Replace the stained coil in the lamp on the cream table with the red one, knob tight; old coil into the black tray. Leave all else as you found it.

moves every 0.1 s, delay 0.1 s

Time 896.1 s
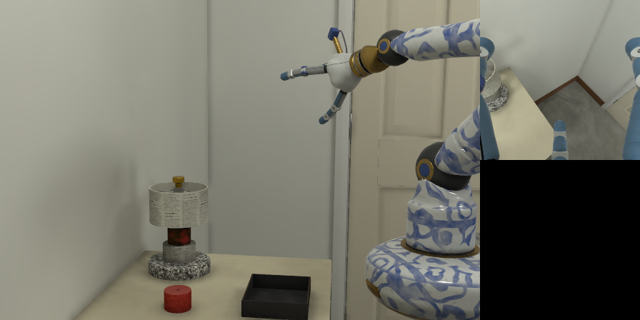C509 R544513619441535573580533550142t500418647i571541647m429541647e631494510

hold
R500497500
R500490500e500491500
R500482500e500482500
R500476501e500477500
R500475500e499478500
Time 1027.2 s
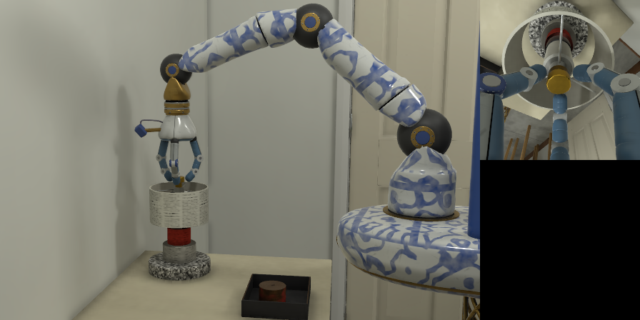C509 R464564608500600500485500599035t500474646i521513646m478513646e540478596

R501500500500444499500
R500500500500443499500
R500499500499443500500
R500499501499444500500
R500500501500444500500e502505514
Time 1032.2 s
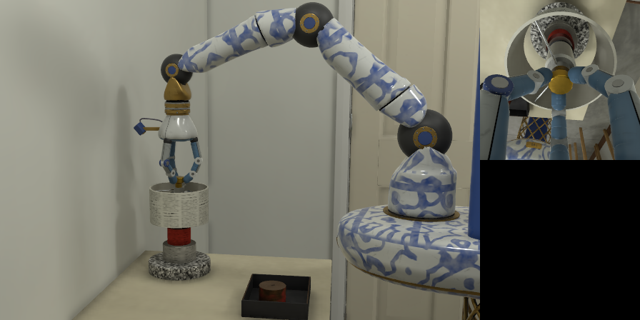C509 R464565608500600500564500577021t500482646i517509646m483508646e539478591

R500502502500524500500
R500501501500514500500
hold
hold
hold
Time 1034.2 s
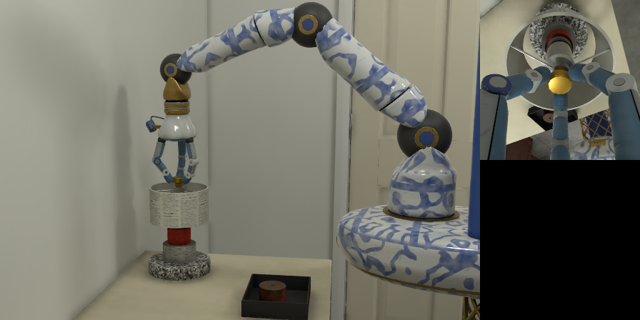C509 R464564608500600500593500538028t500479646i520509646m481512647e539478588

Ri502503500
hold
Rt500497500i502503500m497501500
R500497500t500492500i507505500m493503500
R500492500t500487500i511507500m489506500
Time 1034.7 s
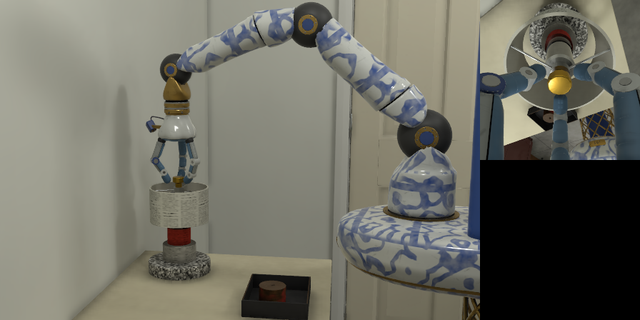C509 R464564608500600500593500538041t500471646i525514646m475515646e539478588

R500482500t500484500i514509500m486508500
R501472500t500488500i511507500m489506500
R504464499500500502500m493504500
R507460498501500504500
R515459497502500508500
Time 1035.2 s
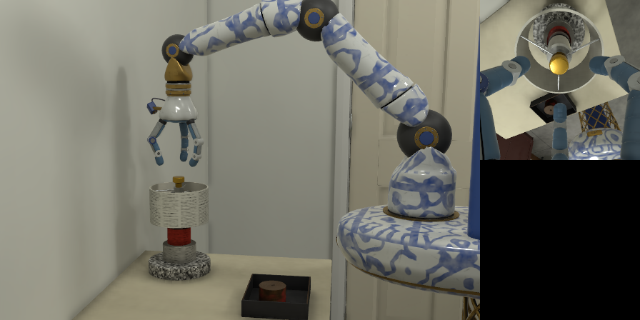C509 R466549608497600501593502538074t500455646i539523646m461522646e544473587

R523461495503500513500
R528468493504500516500
R531478492504500517500
R532489493504500518500
R532496493504500518500
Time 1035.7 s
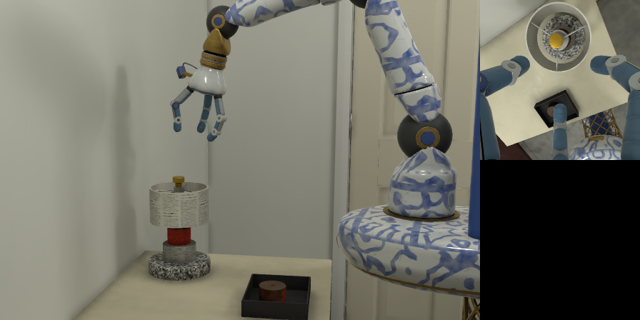C509 R479536605469595508589526539074t500455646i539523646m461523646e574456580

R532499492504499518500
R531500492504499517500
R529500493504500516500
R526500494504500514500
R517501496502500510500
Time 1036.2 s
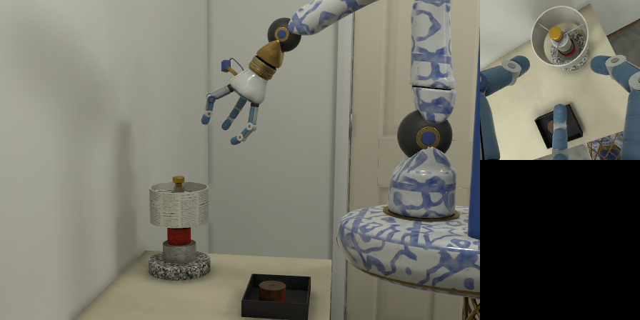C509 R494535601441579515576549542074t500455646i539523646m461523646e602452576

R509501498501500505500
hold
hold
hold
hold
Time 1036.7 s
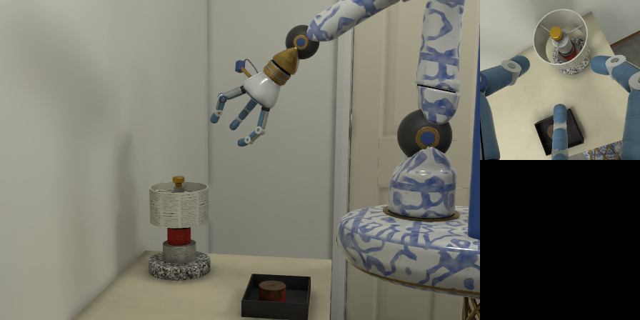C509 R496535601438577515574552542074t500455646i539523646m461523646e606452575

hold
hold
hold
hold
hold
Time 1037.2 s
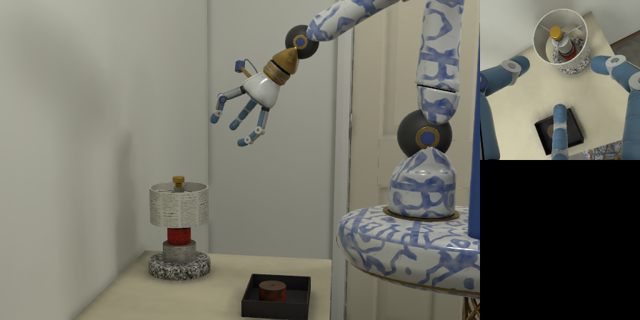C509 R496535601438577515574552542074t500455646i539523646m461523646e606452575

done
